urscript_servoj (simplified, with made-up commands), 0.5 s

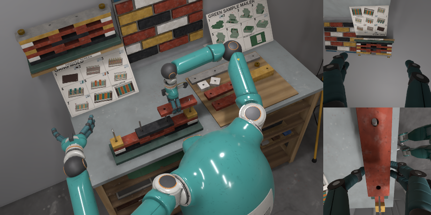R joints 111 60 -79 111 109 -88 -88, 404 -118 206, 0 0 -100, -95 31 0, 49, tips 0 -33 145, 12 34 146, -12 33 146. L joints 93 130 -61 125 -51 26 83, 433 348 460, 88 -41 -24, 42 91 0, 126, tips 0 75 145, 12 -74 147, -12 -74 147. Torso joints 476. Base. Camera -426 519 1421, 54 -37 -76, -65 -75 -10
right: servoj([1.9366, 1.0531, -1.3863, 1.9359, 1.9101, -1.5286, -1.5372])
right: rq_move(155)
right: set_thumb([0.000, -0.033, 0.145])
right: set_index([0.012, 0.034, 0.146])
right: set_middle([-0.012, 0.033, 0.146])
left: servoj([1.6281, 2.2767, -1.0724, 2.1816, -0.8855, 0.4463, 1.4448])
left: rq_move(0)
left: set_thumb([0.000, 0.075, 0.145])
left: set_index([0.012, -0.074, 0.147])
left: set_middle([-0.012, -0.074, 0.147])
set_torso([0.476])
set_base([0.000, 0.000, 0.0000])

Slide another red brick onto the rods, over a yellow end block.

right: servoj([1.8419, 1.0257, -1.4568, 1.9827, 1.7896, -1.4206, -1.5031])
right: rq_move(185)
right: set_thumb([0.000, 0.003, 0.131])
right: set_index([0.012, 0.005, 0.137])
right: set_middle([-0.012, 0.005, 0.137])
left: servoj([1.6274, 2.2762, -1.0740, 2.1817, -0.8856, 0.4454, 1.4441])
